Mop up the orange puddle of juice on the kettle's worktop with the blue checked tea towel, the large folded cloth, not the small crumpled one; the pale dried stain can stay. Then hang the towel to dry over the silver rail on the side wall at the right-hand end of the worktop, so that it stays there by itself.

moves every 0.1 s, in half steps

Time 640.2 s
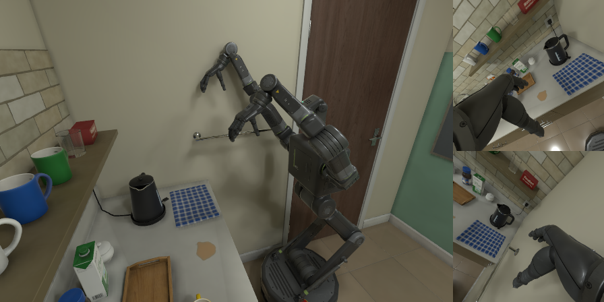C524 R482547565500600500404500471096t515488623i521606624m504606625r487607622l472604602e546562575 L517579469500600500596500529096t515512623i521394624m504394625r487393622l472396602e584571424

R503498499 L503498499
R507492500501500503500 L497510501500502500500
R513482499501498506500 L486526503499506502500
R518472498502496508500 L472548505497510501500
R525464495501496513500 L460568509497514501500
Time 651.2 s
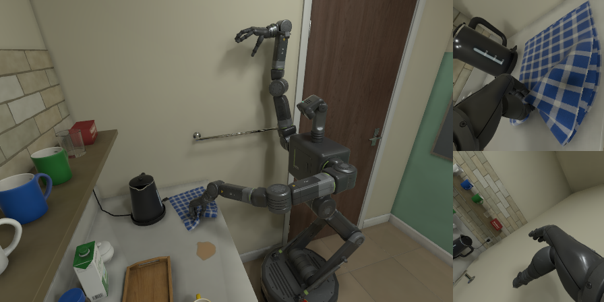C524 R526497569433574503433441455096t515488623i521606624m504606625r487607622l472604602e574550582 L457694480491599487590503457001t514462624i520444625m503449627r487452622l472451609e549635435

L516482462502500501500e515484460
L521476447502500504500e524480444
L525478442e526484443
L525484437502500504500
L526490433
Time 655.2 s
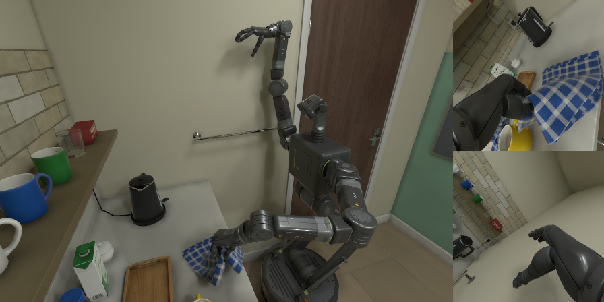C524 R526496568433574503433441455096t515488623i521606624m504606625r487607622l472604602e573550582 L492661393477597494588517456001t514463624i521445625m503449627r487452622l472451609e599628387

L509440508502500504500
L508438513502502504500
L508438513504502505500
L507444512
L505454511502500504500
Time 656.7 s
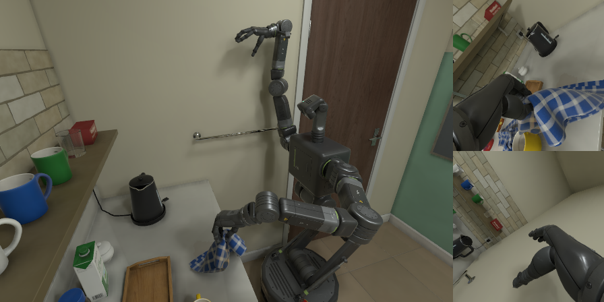C524 R526496568433574504433441455096t515488623i521606624m504606625r487607622l472604602e573550582 L494645397473596496587522455001t514462624i521445625m503449627r487452622l472451609e601623386

hold
L501496503
hold
hold
hold
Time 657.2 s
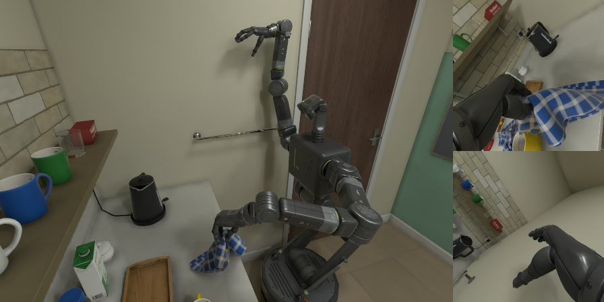C524 R526496568433574504433441455096t515488623i521606624m504606625r487607622l472604602e573550582 L494645397473596496587522455001t514462624i521445625m503449627r487452622l472451609e601623386

hold
hold
hold
hold
L500482517501502503500e506488499
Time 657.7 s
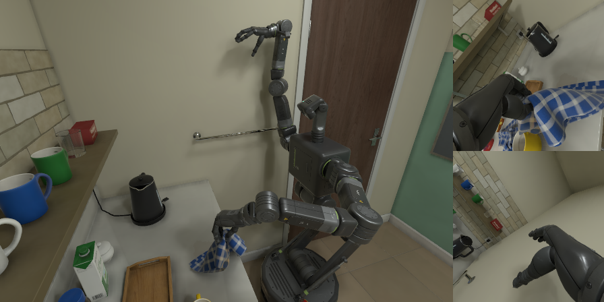C524 R526496568433574504433441455096t515488623i521606624m504606625r487607622l472604602e573550582 L494645397473596496587523455001t514462624i521445625m503449627r487452622l472451609e601623386

L503464536503502507500
L505440557505504511500
L505426571507504512500
L505410585509506516500
L505406593510508517500
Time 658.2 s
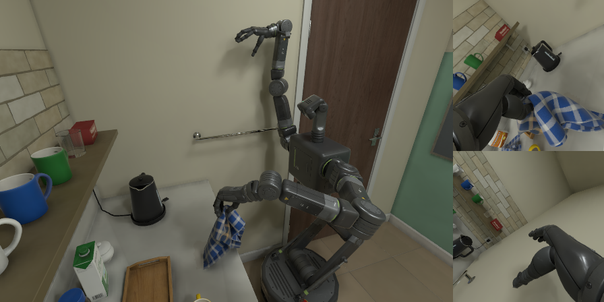C524 R526496568433574504433441455096t515488623i521606624m504606625r487607622l472604602e573550582 L495627413463593503582534453001t514462624i521444626m503449627r487451622l472451609e602619386

L506402595510508517500
L507402597510506517500e488464511
L507402597509506518500
L508402595509508518500
L507402594509508518500
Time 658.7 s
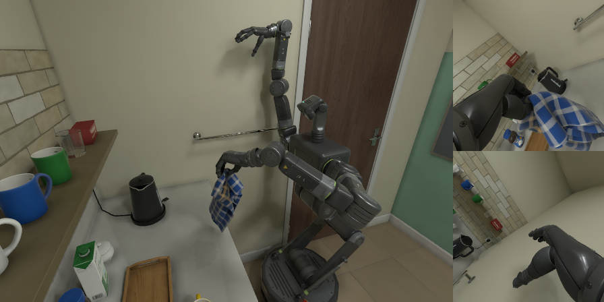C524 R526496568433574504433441455096t515488623i521606624m504606625r487607622l472604602e574550581 L496602438449585513572550452001t514462624i521444626m503449627r487451622l472451609e598611389

L505402593510508517500
L506402595510508517500e473456525
L506404595510506517500
L506404595509506518500
L506404595511508519500
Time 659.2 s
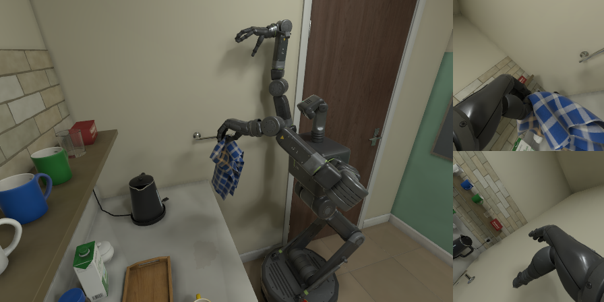C524 R526496568433574503433441455096t515488623i521606624m504606625r487607622l472604602e573550582 L496578463438575522560564452001t515462624i521444626m503449627r487451622l472451609e590600396

L507404594511508519500
L506406595510508517500e471450546
L506414598510508517500
L507420601510508517500i498526487
L509428605510508517500
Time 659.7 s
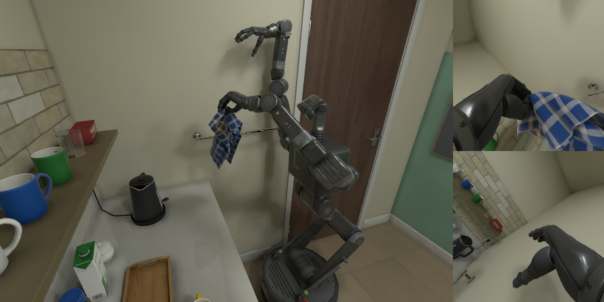C524 R526496568433574503433441455096t515488623i521606624m504606625r487607622l472604602e574550582 L497555489430563534546576455001t515462624i521444626m503448627r487451622l472451609e582588409

L509434608510510514500e473458561
L508444609510510514500e474460564
L509450612510512514500e472466566
L509458615508512513500e470472569
L508464617509514511500m503518490e471476575
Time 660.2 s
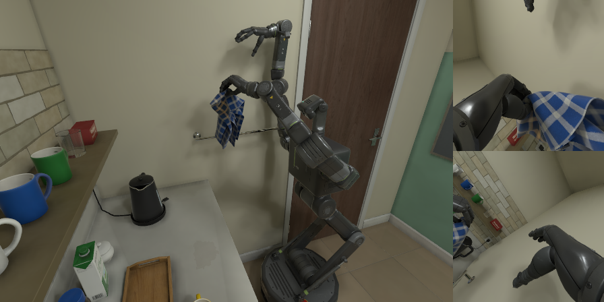C524 R526496568432574503433441455096t515488623i521606624m504606625r487607622l472604602e573550582 L499542518427552545533584457001t515462624i521444626m503448627r487451622l472451609e574579425

L509472615509514511500e474480574
L511480616508514510500
L511486616508514510500
L510490613509514508500
L510492613509514508500e479496585
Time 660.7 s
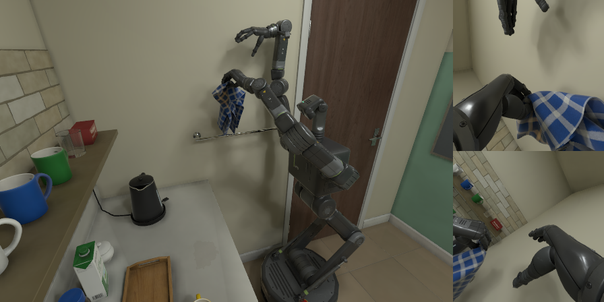C524 R526497569433574503433441455096t515488623i521606624m504606625r487607622l472604602e574550582 L501537550430543557521589459001t515462624i521444626m502449627r487451622l472451609e566576446

L510492613507514507500e496484589
L509492615507514507500t507455473e511476594
L510498610507514507500e518478594
L509520600502512504500e515488585
L508546580497510498500e501506563
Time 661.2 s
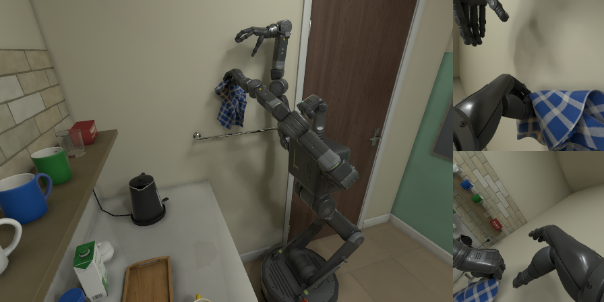C524 R526497569433574503433441455096t515488623i521606624m504606625r487607622l472604602e574550582 L503539579436538567512591460000t515461624i521443626m502448627r487451622l472451609e568571469

L504574548490506493500e494510530
L498592518486500488500e490510501
L497600501485498487500t507456472e489510488
L497602501483498486500e488512489
L499602502483498486500e488510492
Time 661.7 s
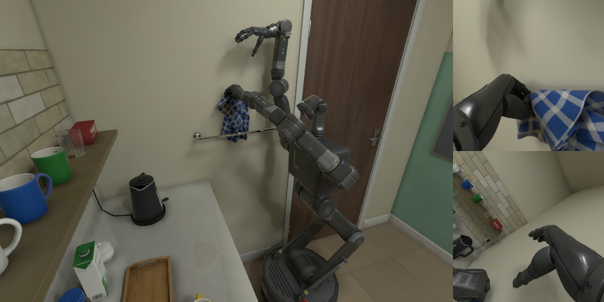C524 R526497568433574504433441455096t515488623i521606624m504606625r487607622l472604602e574550581 L503564583441553561521583449001t515461624i521443626m502448627r487451622l472451609e566574470

L501602503482498488500e488512497
L499602502480496487500e485518497
L499600502481496485500e486518503
L500594500483498486500e490512508
L500590500483498489500e493510510
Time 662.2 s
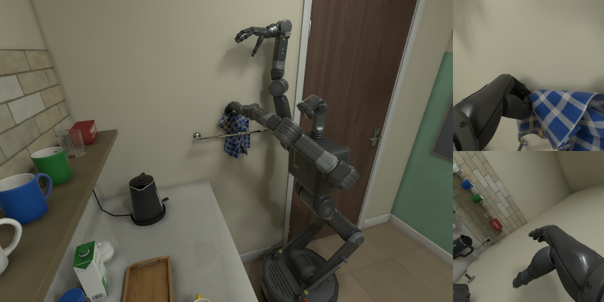C524 R526497569433574503433441455096t515488623i521606624m504606625r487607622l472604602e574550582 L503591584447568550532571437001t515461624i521444626m502448627r487451622l472451609e562578470

L498570499487498491500
L500548500492498494500e491512506
L501524498495500497500e491512503
hold
hold
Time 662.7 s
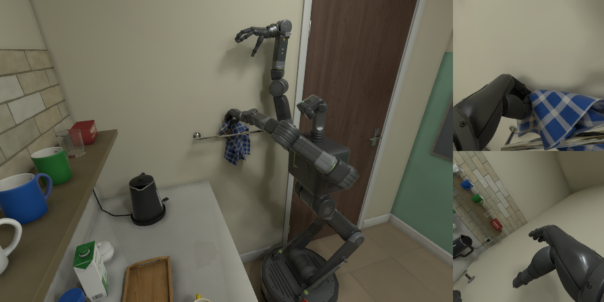C524 R526497569433574503433441455096t515488623i521606624m504606625r487607622l472604602e574550581 L503600584449573546535566433001t515461624i521444626m502448627r487451622l472451609e560581470

hold
hold
hold
hold
L500498493
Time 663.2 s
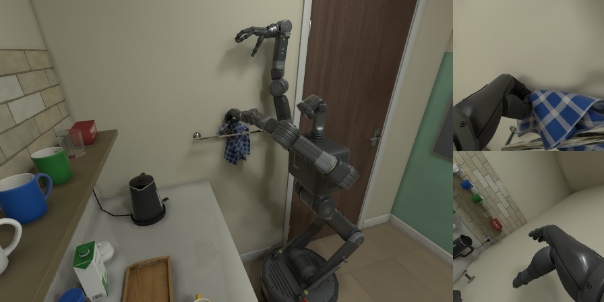C524 R526497569433574503433441455096t515488623i521606624m504606625r487607622l472604602e574550581 L503600584449573546535566433001t515462624i521444626m502448627r487451622l472451609e560581470

hold
hold
hold
hold
hold
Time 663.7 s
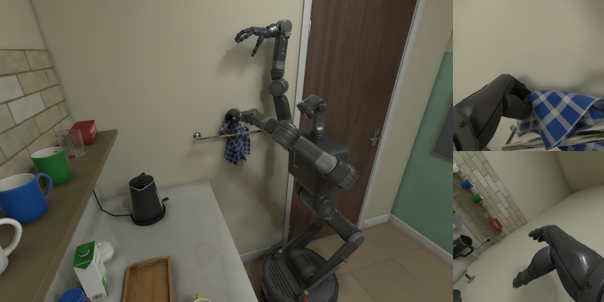C524 R526497569433574503433441455096t515488623i521606624m504606625r487607622l472604602e574550581 L503600583449573546535566433000t515461624i521444626m502448627r487451622l472451609e560581470

hold
hold
hold
L507494478
L512488457499500497500
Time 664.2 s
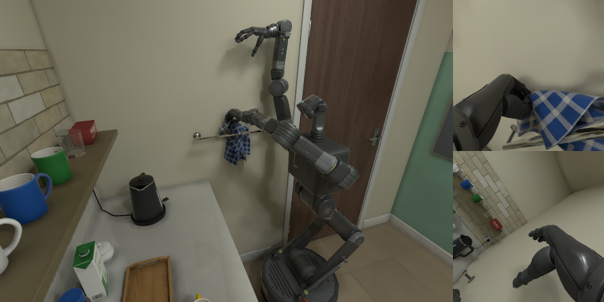C524 R526497569433574503433441455096t515488623i521606624m504606625r487607622l472604602e574550581 L504600581449573546535566433000t515461624i521444626m502448627r487451622l472451609e560580469

L516482441498498496500
L519484433497498498500e522472445
L521492430497500498500e523476441
L519500429495500497500
L519512433495500497500
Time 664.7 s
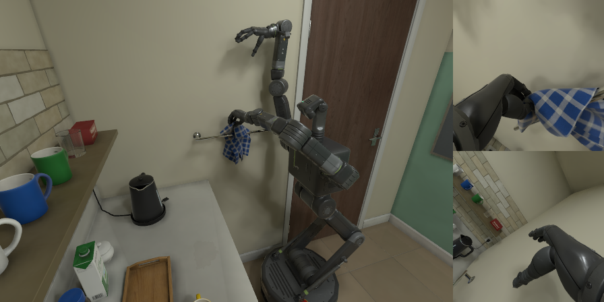C524 R526497569433574503433441455096t515488623i521606624m504606625r487607622l472604602e574550582 L508598564451576543537563432000t515461624i521444626m502448627r487451622l472451609e565575453

L516522436495498497500
L516534441496498495500
L515542445494500494500
L512554457493500496500
L510562468493500496500e491522474
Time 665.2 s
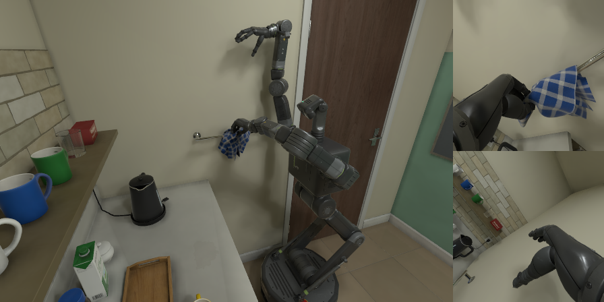C524 R526496569433574503433441455096t515488623i521606624m504606625r487607622l472604602e574550582 L512609551453579540540559429000t515461624i521444626m502448627r487451622l472451609e566579440

L505568482493498496500e485526487
L501568491493498496500
L498568506493498496500
L495562514493498496500
L495552518
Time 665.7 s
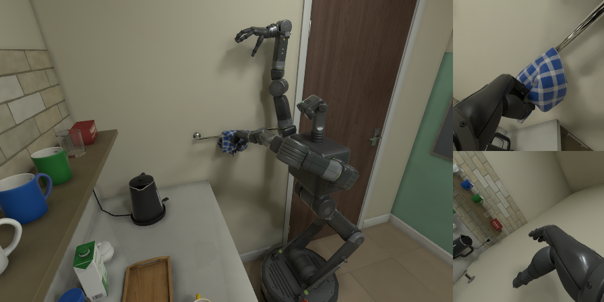C524 R526497569433574503433441455096t515488623i521606624m504606625r487607622l472604602e574550582 L512626552456583534543553427000t515462624i521444626m502448627r487451622l472451609e560587440

L494538516497500498500
L497520508
hold
hold
L501498498
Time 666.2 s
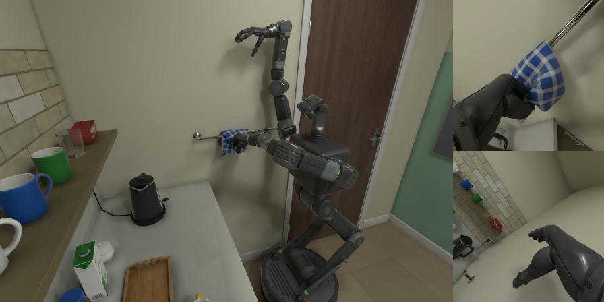C524 R526497569433574503433441455096t515488623i521606624m504606625r487607622l472604602e574550582 L512630554456583534543552427000t515462624i521444626m502448627r487451622l472451609e557590442

hold
hold
hold
hold
hold
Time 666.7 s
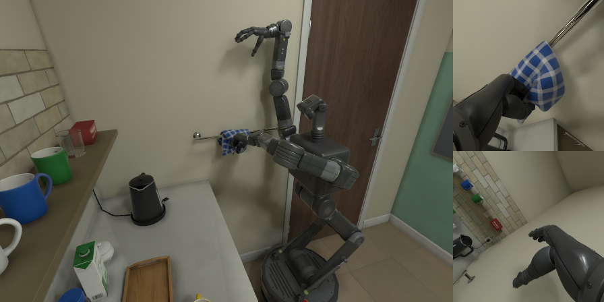C524 R526497569433574503433441455096t515488623i521606624m504606625r487607622l472604602e574550582 L511630554456583534543552427000t515462624i521444626m502448627r487451622l472451609e557590443

hold
Lt507456473m503518490
Lt505467483i499517492m502509494r500495501l498493502
Lt501496497i500495499m501487500r500485501l497482503
Lt500521500i500481500m501477499r499473501l500471501
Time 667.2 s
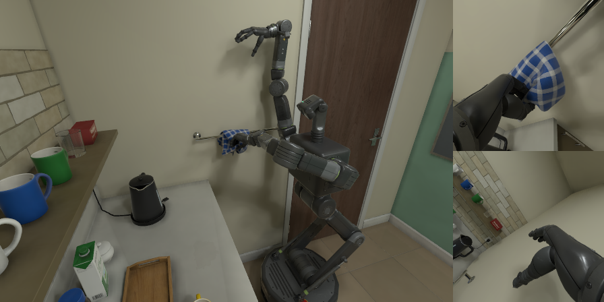C524 R526497569433574503433441455096t515488623i521606624m504606625r487607622l472604602e574550582 L511630554456583534543552427005t515460623i522440625m503441627r487441623l470439611e557590443

Lt500528500i499477499m501477498r500474499
Lt500528501i499479500m501484498r501484498
Lt500512500i500491500m500491499r501493498l502493498
Lt500502500i500498500m500496500
hold
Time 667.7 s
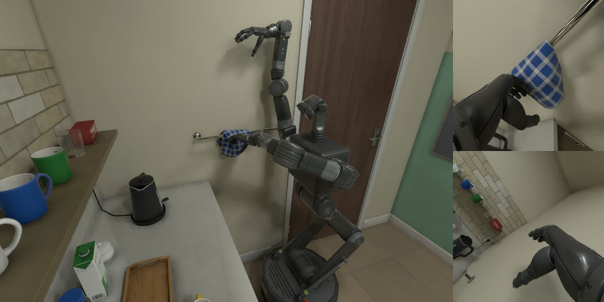C524 R526497569433574503433441455096t515488623i521606624m504606625r487607622l472604602e574550582 L511630554456583534543552427054t515488624i521419625m504420625r487420621l473418609e557590443

Li500501500
hold
hold
hold
hold
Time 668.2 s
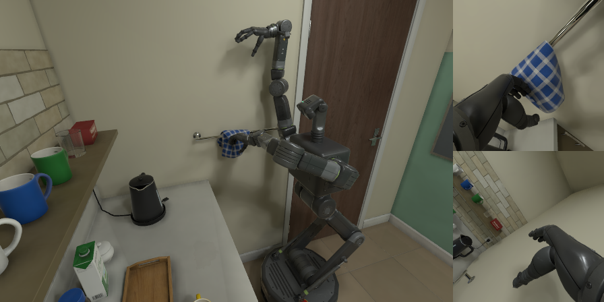C524 R526497569433574503433441455096t515488623i521606624m504606625r487607622l472604602e574550582 L511630554456583534543552427053t515487624i521419625m504419625r487419621l473417609e557590443

hold
hold
hold
hold
hold
